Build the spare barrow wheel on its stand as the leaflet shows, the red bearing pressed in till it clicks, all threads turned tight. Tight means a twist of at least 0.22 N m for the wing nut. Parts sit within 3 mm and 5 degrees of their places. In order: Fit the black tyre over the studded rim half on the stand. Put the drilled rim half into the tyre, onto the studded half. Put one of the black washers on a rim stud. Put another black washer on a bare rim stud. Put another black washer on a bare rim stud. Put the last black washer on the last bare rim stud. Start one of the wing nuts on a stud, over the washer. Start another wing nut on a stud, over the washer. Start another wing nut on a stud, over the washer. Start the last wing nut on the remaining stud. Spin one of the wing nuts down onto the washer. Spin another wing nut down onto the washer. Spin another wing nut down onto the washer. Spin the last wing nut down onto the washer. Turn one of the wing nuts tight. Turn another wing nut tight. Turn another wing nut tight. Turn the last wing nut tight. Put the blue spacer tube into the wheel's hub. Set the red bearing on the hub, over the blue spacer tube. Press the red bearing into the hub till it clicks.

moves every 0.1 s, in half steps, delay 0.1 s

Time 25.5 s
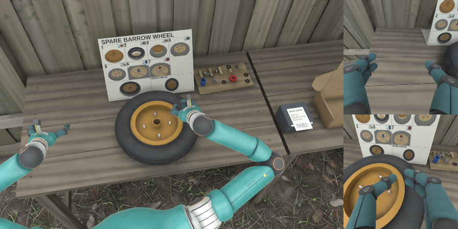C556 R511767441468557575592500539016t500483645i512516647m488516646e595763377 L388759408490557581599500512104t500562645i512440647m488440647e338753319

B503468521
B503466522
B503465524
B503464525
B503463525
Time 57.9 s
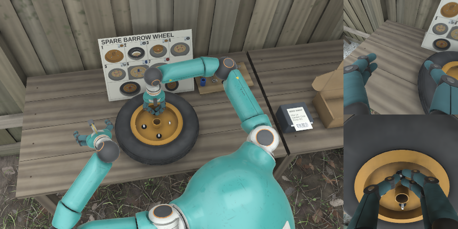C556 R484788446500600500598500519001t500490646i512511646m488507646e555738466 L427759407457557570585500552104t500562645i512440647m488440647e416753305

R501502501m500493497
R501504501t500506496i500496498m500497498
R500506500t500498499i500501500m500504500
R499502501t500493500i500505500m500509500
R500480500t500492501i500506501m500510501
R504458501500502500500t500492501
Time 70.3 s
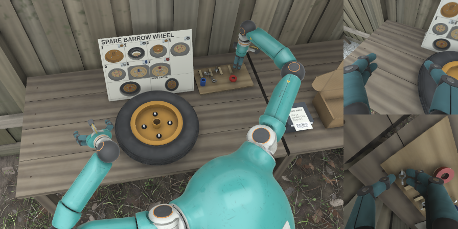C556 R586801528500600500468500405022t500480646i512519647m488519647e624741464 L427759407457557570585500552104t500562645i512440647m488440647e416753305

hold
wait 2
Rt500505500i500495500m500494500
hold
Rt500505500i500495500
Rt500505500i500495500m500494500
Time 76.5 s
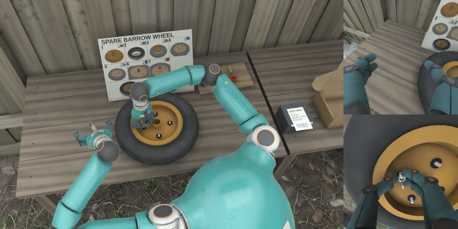C556 R472789430500600500590500543005t500488645i512509645m488511647e541737458 L427759407457557570585500552104t500562645i512440647m488440647e416753305

R500506503500616500500
R500506503500614500500
R500506503500614500500
R503506503500616500500
R501506501499616499500
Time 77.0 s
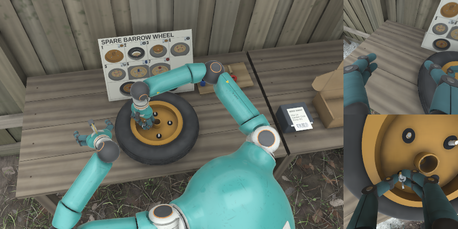C556 R472789430500600500581501442005t500488645i512509645m488512647e542733457 L427759407457557570585500552104t500562645i512440647m488440647e416753305

R501506501499614499500
R501506501500608500500e504482496
R500506500500568500500
R500506500500526500500
hold
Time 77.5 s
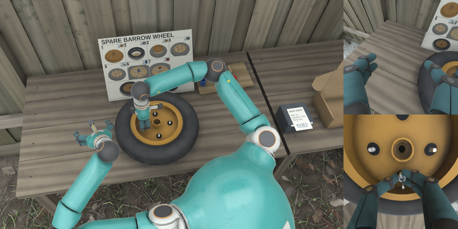C556 R472789430500600500522500402005t500488645i512509645m488512647e543730456 L427759407457557570585500552104t500562645i512440647m488440647e416753305

hold
R500502500t500509496i500496499m500491497
R500500500t500503499i500499500m500497499
Rt500499500i500501500m500501500
Rt500498500i500502500m500502500
R500500500t500497500i500503500m500503500
R500494500t500496500i500505500m500504500
R500476500t500494500i500508501m500506500
R501456501500498500500i500508501
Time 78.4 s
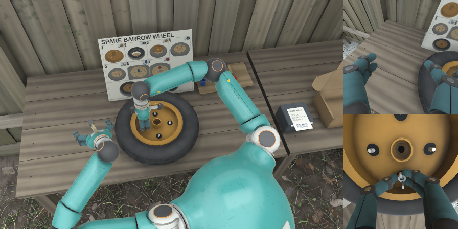C556 R472788430500600500522500402014t500484645i512513646m488516647e543729456 L427759407457557570585500552104t500562645i512440647m488440647e416753305

R514448511500488500500t500497500i500505501m500503500
R531452528500474500500i500502500
R558470552500452500500
R582490571500432500500
R595500581500424500500
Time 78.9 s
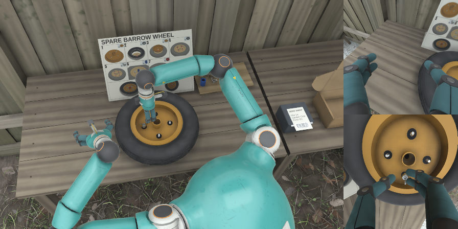C556 R482778438499600500547500412022t500480645i512519646m488519647e556727463 L426759406457557570585500552104t500562645i512440647m488440647e416753305

R596500582501422499500e602514540
R595498581501420499500e600512530
R595498581501420499500
R593500582501422499500
R593500582501422499500
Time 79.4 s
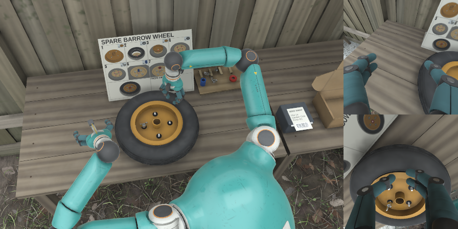C556 R507777461499600500594501466022t500480645i512519646m488519647e583732471 L427759407457557570585500552104t500562645i512440647m488440647e416752305

R595504581500420500500
R595510581500420497500
R591522579501422499500e578512490
R589532578500424500500
R591538576500424500500
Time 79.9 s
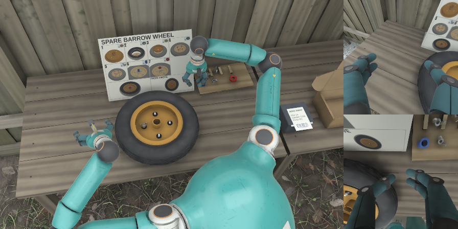C556 R532781483500600500593500538022t500480645i512519646m488519647e607737469 L427759407457557570585500552104t500562645i512440647m488440647e416753305

R589540575503426500500
R578540566503434500500
R565534557501444499500
R542528537501462499500
R521524518500480500500
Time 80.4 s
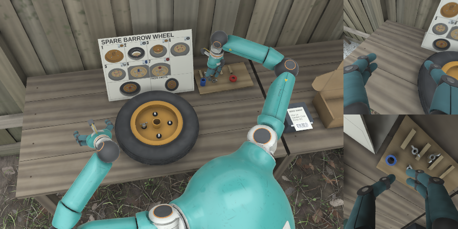C556 R553791501500600500556500583022t500480645i512519646m488519647e619740466 L427759407457557570585500552104t500562645i512440647m488440647e416753305

R507518507500492500500
R501512501
R500506500
hold
hold
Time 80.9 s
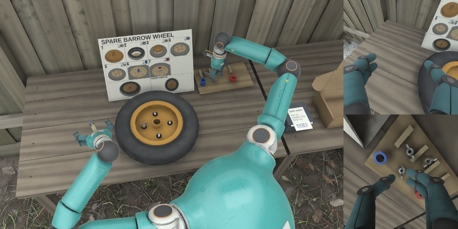C556 R555794502500600500551500586022t500480645i512519646m488519647e620741466 L427759407457557570585500552104t500562645i512440647m488440647e416753305

hold
R497516500500510500500
R494532503500516500500
R497538503500512500500
R499534501
R500522500
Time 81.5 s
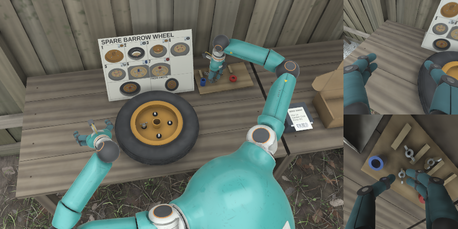C556 R554800503500600500558500581022t500480645i512519646m488519647e619742466 L427759407457557570585500552104t500562645i512440647m488440647e416753305

hold
hold
Rt500504500i500497500m500495499
Rt500505500i500496500m500494500
Rt500505500
Rt500505500i500496500m500495500
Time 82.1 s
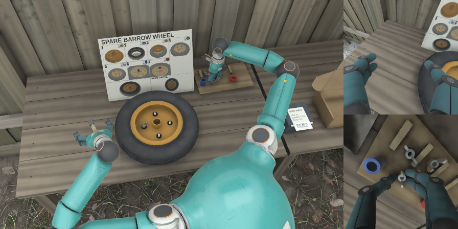C556 R554802502500600500558500582015t500483645i512517646m488515647e619743466 L427759407457557570585500552104t500562645i512440647m488440647e416753305

Rt500505500i500496500m500494500
Rt500505500i500496500m500494500
Rt500499500i500496501m500499500
Rt500502499i500501500m500497499
Rt500507497i500497498m500494497
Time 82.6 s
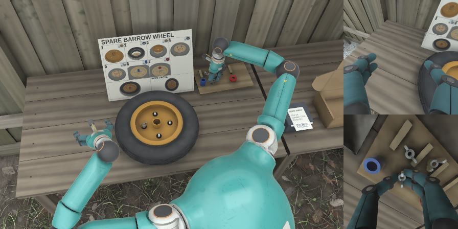C556 R554802503500600500558500582010t500486646i512512647m488513648e619743466 L427759407457557570585500552104t500562645i512440647m488440647e416753305

Rt500513495i500494497m500491496
R500498500t500515493i500491496m500488495
R500478500t500513494
R497456497i500490497
R487440484500494500500i500490496e494478497
